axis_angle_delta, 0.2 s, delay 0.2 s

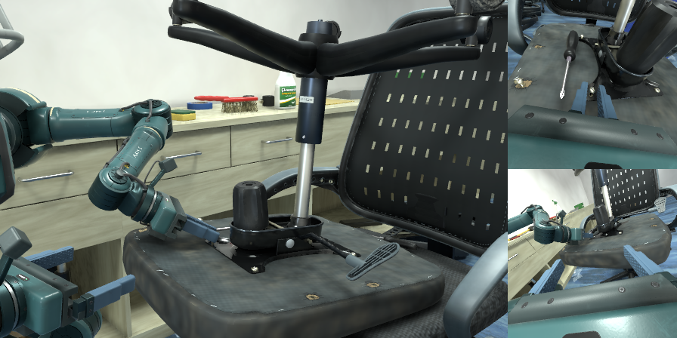R 407 -237 709, 46 89 -7, 88 -46 -13, 110. L 521 53 657, 81 31 -50, 35 -94 -2, 19. Camera 667 -841 988, -7 97 -22, 100 7 -1

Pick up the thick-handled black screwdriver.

left position: 0.0 0.1 1.8
